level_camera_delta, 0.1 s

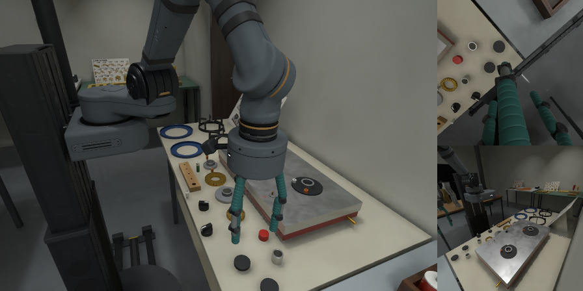R 66 361 367, 0 100 0, 36 0 -93, 81. Base. Camera 588, 0 45 89, 100 -1 0

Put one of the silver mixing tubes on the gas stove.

R536531529499500499467 B500500500
